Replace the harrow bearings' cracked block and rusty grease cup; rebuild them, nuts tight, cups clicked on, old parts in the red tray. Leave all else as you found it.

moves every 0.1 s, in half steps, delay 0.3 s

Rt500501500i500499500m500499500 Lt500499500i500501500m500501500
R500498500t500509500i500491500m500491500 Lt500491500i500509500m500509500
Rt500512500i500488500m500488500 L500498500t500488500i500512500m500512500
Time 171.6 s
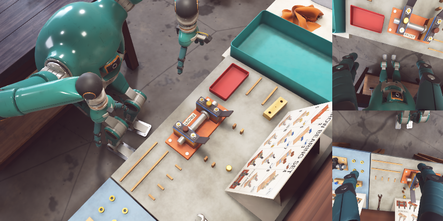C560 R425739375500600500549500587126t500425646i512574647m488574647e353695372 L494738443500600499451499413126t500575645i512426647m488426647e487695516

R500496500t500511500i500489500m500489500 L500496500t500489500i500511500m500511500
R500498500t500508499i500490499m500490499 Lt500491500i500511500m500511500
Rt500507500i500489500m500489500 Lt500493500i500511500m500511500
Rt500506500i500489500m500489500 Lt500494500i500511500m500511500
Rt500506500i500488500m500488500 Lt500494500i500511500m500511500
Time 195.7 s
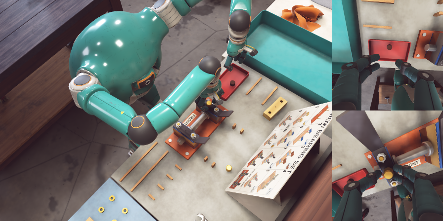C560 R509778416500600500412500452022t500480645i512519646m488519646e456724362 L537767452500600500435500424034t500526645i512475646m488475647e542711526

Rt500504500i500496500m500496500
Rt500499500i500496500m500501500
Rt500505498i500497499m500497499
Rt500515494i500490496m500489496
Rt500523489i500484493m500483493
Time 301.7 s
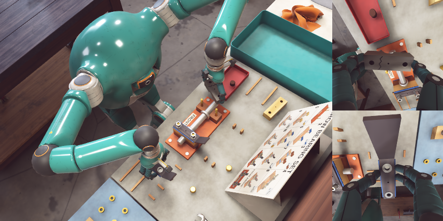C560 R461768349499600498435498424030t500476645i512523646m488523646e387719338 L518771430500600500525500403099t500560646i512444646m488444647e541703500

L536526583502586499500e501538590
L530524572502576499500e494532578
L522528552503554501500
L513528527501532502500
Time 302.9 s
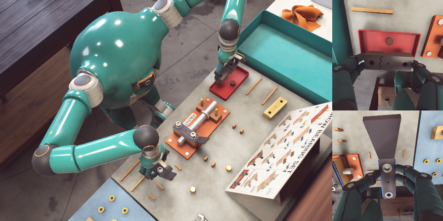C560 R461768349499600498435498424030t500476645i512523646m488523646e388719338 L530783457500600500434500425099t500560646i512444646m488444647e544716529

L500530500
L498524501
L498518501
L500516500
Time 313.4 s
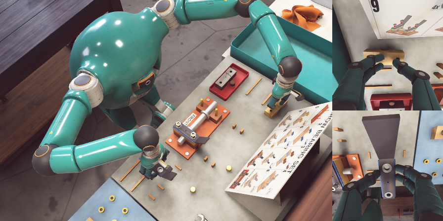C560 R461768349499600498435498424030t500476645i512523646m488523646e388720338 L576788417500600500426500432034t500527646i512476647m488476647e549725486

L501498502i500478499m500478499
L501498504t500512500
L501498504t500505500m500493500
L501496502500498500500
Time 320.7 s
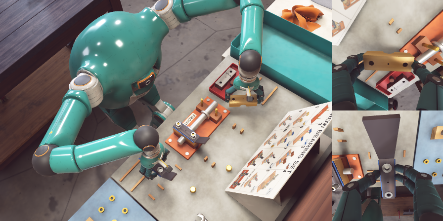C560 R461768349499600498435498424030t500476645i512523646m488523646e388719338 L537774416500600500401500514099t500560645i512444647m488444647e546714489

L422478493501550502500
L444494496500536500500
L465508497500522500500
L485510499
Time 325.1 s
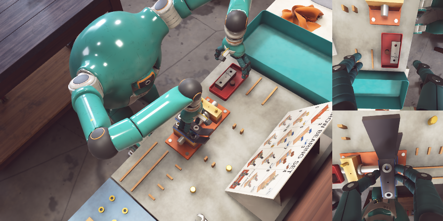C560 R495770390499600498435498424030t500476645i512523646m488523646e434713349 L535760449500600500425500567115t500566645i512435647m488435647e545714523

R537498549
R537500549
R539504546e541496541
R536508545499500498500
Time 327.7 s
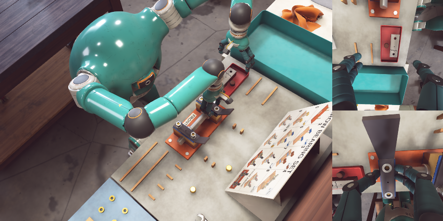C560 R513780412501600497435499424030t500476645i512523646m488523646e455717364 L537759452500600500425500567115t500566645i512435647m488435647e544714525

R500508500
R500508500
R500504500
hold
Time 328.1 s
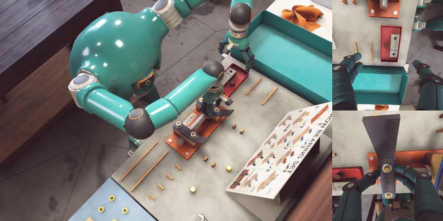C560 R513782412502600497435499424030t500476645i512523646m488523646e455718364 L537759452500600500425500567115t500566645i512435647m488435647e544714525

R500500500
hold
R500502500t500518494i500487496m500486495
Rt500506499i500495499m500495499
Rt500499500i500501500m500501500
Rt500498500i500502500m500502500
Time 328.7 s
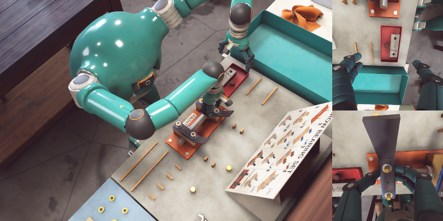C560 R513783412502600497435499424030t500476645i512523646m488523646e455718363 L537759452500600500425500567115t500566645i512435647m488435647e544714525

R500500500t500497500i500503500m500503500
Rt500496500i500504500m500504500
Rt500495500i500505500m500505500
Rt500497500m500503501
Ri500502500
Rm500501500
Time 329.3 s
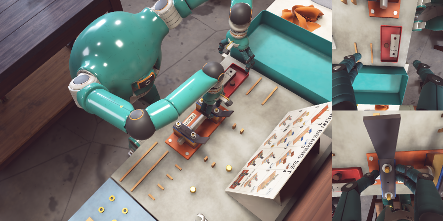C560 R513783412502600497435499424039t500471646i512527647m488527646e455718363 L537759452500600500425500567115t500566645i512435647m488435647e544714525

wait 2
R500496500
R500486500
R500472500
R497456497500496500500
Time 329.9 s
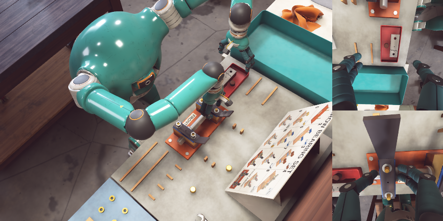C560 R513782412502600497435499424044t500469646i512530647m488530646e455718363 L537759452500600500425500567115t500566645i512435646m488435647e544714525

R492448490500488500500
R477462470500466500500
R461484446500440500500e455500454
R447496425500420500500e437508439
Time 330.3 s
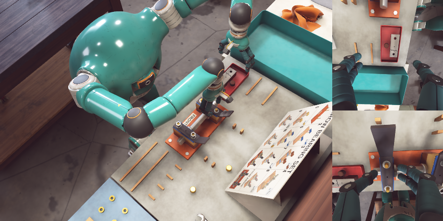C560 R512774411502600497438499421044t500469646i512530647m488530646e453715363 L537759452500600500425500567115t500566645i512435647m488435647e544714525

R443500418501410502500
R444502420501410504500
R451502428501420504500
R462502443501438504500
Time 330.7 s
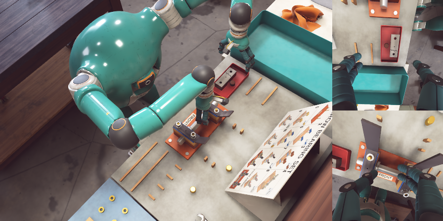C560 R502772397503600498489499401044t500469646i512530647m488530646e440717351 L536759452500600500425500567115t500566645i512435647m488435647e544714525

R473502463501456502500
R487502481501476502500
hold
hold
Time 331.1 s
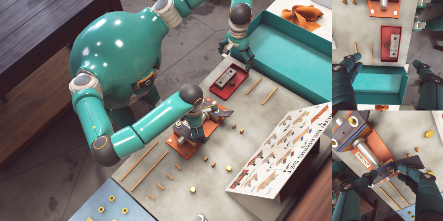C560 R493772384501600500536500407044t500469646i512530647m488530646e429721343 L536759452500600500425500567115t500566645i512435647m488435647e544714525

hold
R500502500t500505500i500495500m500496500
R500506500t500506500i500489500m500489500
R500514500i500495500
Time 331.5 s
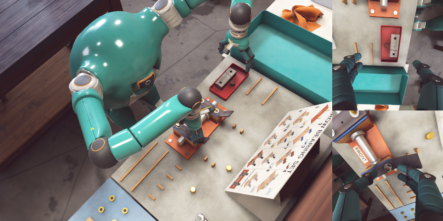C560 R492772383500600500539500408044t500469646i512530647m488530646e429721343 L537759452500600500425500567115t500566645i512435646m488435647e544714525

R501518502t500506500i500494500m500495500
R501518502t500502500i500499500
R500518500t500507498i500494498m500497499
R500512500t500503500i500497500m500498500
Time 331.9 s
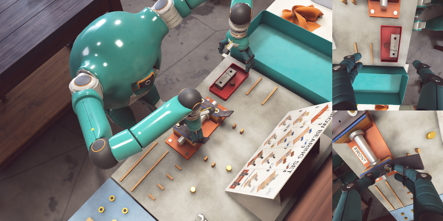C560 R492775384500600500539500408030t500475646i512523647m488521646e429723343 L537759452500600500425500567115t500566645i512435647m488435647e544714525

Rt500506498i500497499m500496499
Rt500510497i500494499m500493498
Rt500499501i500502501m500500501
Rt500501501i500499501m500498501
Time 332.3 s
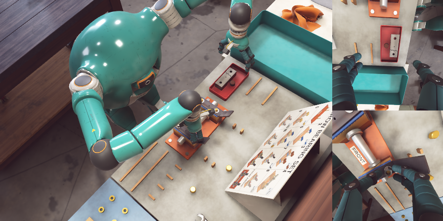C560 R492777384500600500539500408021t500480645i512517646m488519646e429724342 L536759452500600500425500567115t500566645i512435647m488435647e544714525

Rt500495502i500498501m500498501
hold
Ri500496500m500495500
Rt500499500i500496500m500496500
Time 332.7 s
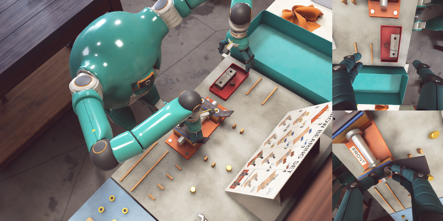C560 R492777384500600500539500408016t500483645i512515646m488516646e429724342 L536759452500600500425500567115t500566645i512435646m488435647e544714525

Ri500496500m500496500
Ri500496500m500495500
Rt500501500i500499500m500499500
Rt500505499i500497499m500498499
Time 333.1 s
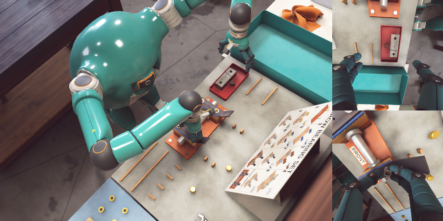C560 R493777384500600500539500408014t500480645i512511647m488512646e429724342 L537759452500600500425500567115t500566645i512435647m488435647e544714525

Rt500509497i500495497m500495497
Rt500510496i500493497m500493497
Ri500493497
Rt500508497i500493497m500493497
R500494500
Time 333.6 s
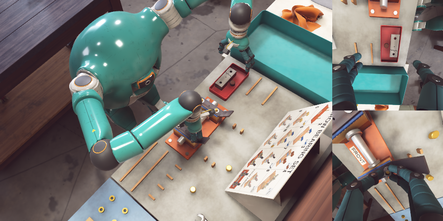C560 R493777384500600500539500408008t500484644i512509646m488510646e429724342 L537759452500600500425500567115t500566645i512435646m488435647e544714525

R501488502498498501500
R507476508500488500500i500493498m500493498e507484508
R514470516500470500500e515480514
R528478533500442500500
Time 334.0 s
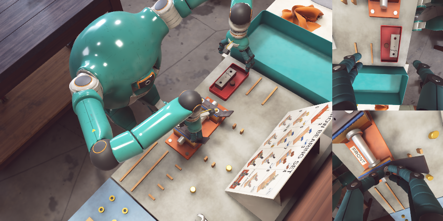C560 R493776384500600500539500408007t500485644i512509646m488509645e429723343 L536759452500600500425500567115t500566645i512435646m488435647e544714525

R541494547499418498500
R548500554499406498500
R548502554500404500500
R548500556500402500500e558508542
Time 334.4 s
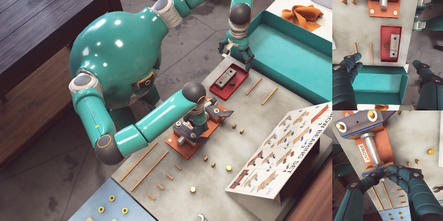C560 R498771390500600500572500431007t500485644i512509646m488509646e437722347 L536759452500600500425500567115t500566645i512435647m488435647e544714525

R546500556499404498500
R542500551499410498500
R538502544501420497500
R527512531502442499500
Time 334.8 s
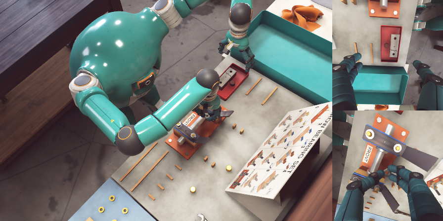C560 R509772402499600500600501496007t500485644i512509646m488509646e450724356 L537759452500600500425500567115t500566645i512435646m488435647e544714525

R516520516500468500500
R506516506499486498500
hold
hold
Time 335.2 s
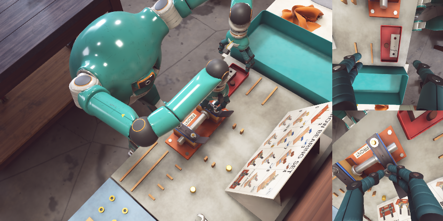C560 R515774409499600500592501539007t500485644i512509646m488509646e457727362 L537759452500600500425500567115t500566645i512435646m488435647e544714525

hold
R503506501
R503512501
R503516501
R500514500
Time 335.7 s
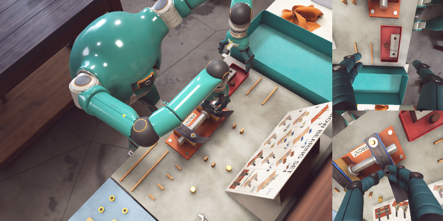C560 R515775410500600500591500541007t500485644i512509646m488509646e457728362 L536759452500600500425500567115t500566645i512435646m488435647e544714525

R500508500
hold
hold
R500502500501544502500
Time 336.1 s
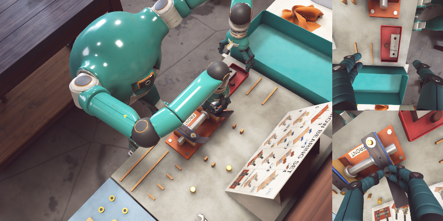C560 R515778410500600500591500541007t500485644i512509646m488509646e458729362 L537759452500600500425500567115t500566645i512435647m488435647e544714525

R500502500501590502500e498488501
R500500500500606500500
R500500500500608500500
R500500500501608502500
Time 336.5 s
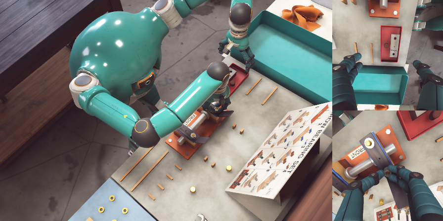C560 R515778410500600500598500519007t500485644i512508646m488509646e457728362 L537759452500600500425500567115t500566645i512435646m488435647e544714525

R500500500501608502500e497482503
R500500500500608500500
R500500500500608500500
R500500500501610502500
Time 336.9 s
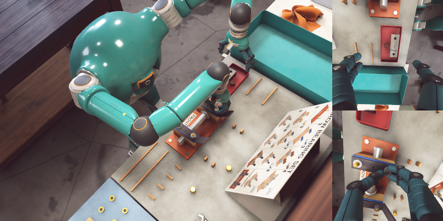C560 R515778410500600500582500443007t500485644i512508646m488509646e457725362 L537759452500600500425500567115t500566645i512435646m488435647e544714525

R500500500501608502500
R500500500501608502500e495480504
R500500500500608500500
R500500500500610500500
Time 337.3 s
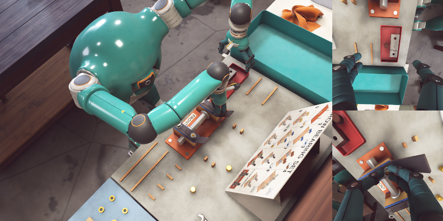C560 R515778410500600500516500401007t500485644i512508646m488509646e456722363 L536759452500600500425500567115t500566645i512435646m488435647e544714525

R500500500501610502500
R500498500501608502500
R502500499501608502500e496478508
R502498499500608500500
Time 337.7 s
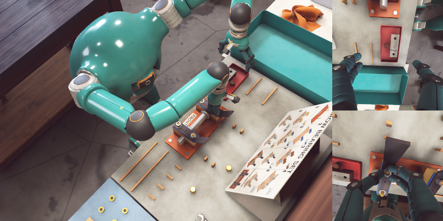C560 R515778410500600500439500420007t500485644i512508646m488509646e455718363 L536759452500600500425500567115t500566645i512435647m488435647e544714525

R500498500500608500500
R502498499500608500500i500493497m500492497
R503498501501608502500
R503498501501608502500e496476512
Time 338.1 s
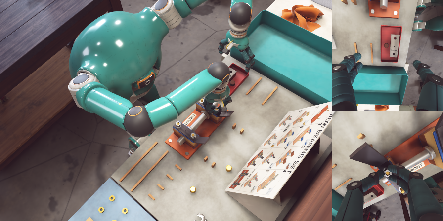C560 R515778410500600500401500488007t500485644i512508646m488509646e454714365 L536759452500600500425500567115t500566645i512435647m488435647e544714525

R502498499500608500500
R502498499500610500500
R503498501502608499500
R503498501502606499500
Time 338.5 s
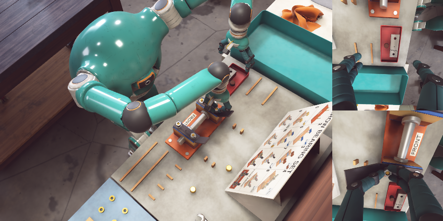C560 R515778410499600500423500564007t500485644i512509646m488509646e454709367 L536759452500600500425500567115t500566645i512435646m488435647e544714525

R503498501501608502500e494470519
R503496501501608502500
R503496501500600500500
R503498501500564500500
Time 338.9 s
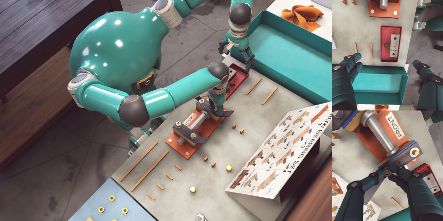C560 R515778410500600500493500600007t500485644i512509646m488508646e453704370 L536759452500600500425500567115t500566645i512435647m488435647e544714525

hold
hold
hold
R500494500t500505499i500496499m500497499
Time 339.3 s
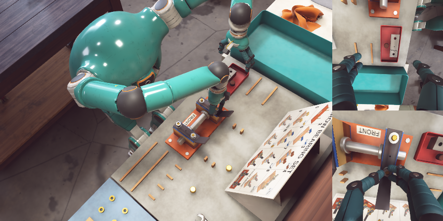C560 R515778410499600500549501587007t500484645i512508646m488508646e452701373 L536759452500600500425500567115t500566645i512435647m488435647e544714525

R500492500500496500500t500501500i500500501m500500501
R500488500500490500500t500498500i500501500m500501500
R500486500499476498500t500497499i500502499m500502499
R499492498499438498500t500496500i500503499m500503499
R499498498500402500500t500498500i500508500m500508500
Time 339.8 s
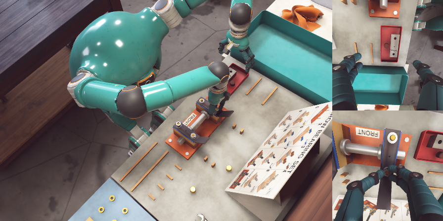C560 R515778410499600500548501588009t500483645i512509647m488509647e452701373 L537759452500600500425500567115t500566645i512435646m488435647e544714525

R500500500500386500500t500501501
R500502500499382498500t500501500m500506500
R500502500497382499500m500503500e507522489
R500500500497384499500
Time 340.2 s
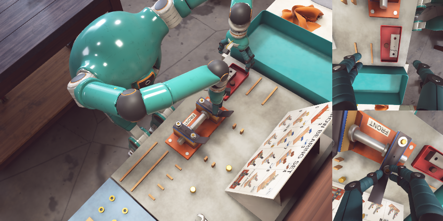C560 R515776410500600500496500600016t500480645i512514646m488513646e452705369 L537759452500600500425500567115t500566645i512435646m488435647e544714525

R501500502500382500500i500501500
R500502500500382500500
R501502502499382498500
R501502502499382498500t500500501e504518494
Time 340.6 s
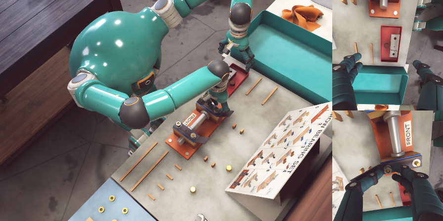C560 R515776410500600500421500561019t500481645i512517647m488517646e454710366 L537759452500600500425500567115t500566645i512435646m488435647e544714525

R499502503499382498500
R499500503499382498500
R498500501499382498500
R498500501500382500500
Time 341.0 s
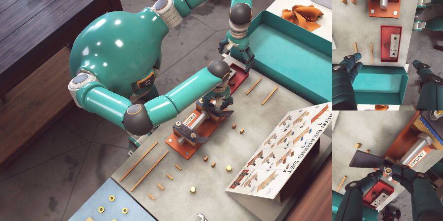C560 R516776410500600500403500477019t500481645i512518647m488517646e455715365 L536759452500600500425500567115t500566645i512435646m488435647e544714525

R498500501500382500500e506516498
R500500500499382498500
R500502500499382498500
R498502501499382498500
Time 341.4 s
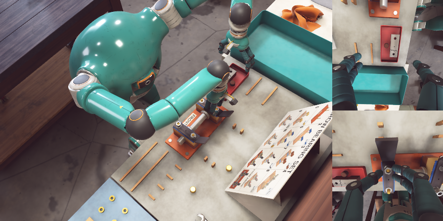C560 R515776410499600500456500410019t500481646i512518647m488517646e456720363 L536759452500600500425500567115t500566645i512435647m488435647e544714525

R497500499499384498500e504510499
R497500499500382500500
R499500498500380500500
R500502500500382500500
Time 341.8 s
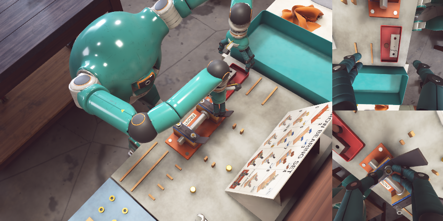C560 R515776410500600500541500409019t500481646i512518647m488517646e456723362 L537759452500600500425500567115t500566645i512435646m488435647e544714525

R500506500500390500500
R499508498499402498500
R499508498500438500500
R500502500500478500500
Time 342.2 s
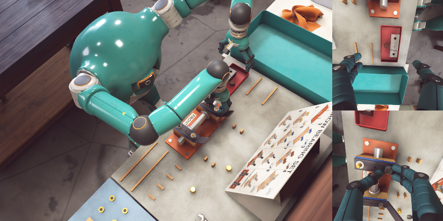C560 R515776410500600500596500473019t500481646i512518647m488517646e457727362 L537759452500600500425500567115t500566645i512435646m488435647e544714525

hold
R500500500
Rt500505500i500496500m500497501
R499502498t500506500i500495500m500496501
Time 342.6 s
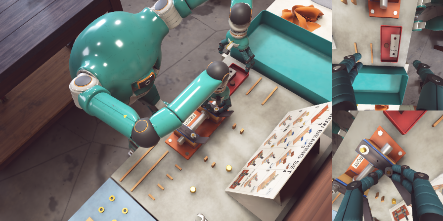C560 R515777410500600500600500510019t500481646i512518647m488517646e458729362 L537759452500600500425500567115t500566645i512435646m488435647e544714525

R501504497m500496500
R501504497t500506500i500495500m500494500
Rt500501500i500495500m500499500
Rt500505498i500498499m500497499
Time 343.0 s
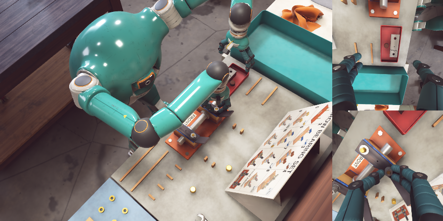C560 R515777410500600500600500509012t500486646i512514647m488515647e457729361 L536759452500600500425500567115t500566645i512435647m488435647e544714525

R500502500500508500500t500509495i500495497m500495497
R500502500500546500500t500513494i500493496m500492496e498488501
R500500500500586500500t500511495m500493497
R503498501500604500500i500492498
R503500501500610500500m500493498
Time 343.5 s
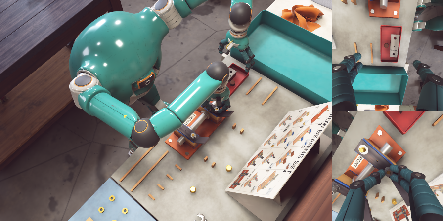C560 R515778410500600500600500503008t500487645i512512646m488512646e457728361 L536759452500600500425500567115t500566645i512435647m488435647e544714525

R502498499500610500500i500493498
R504498499500612500500e497484503
R504500499501612502500 Le498498501
R502498499501610502500
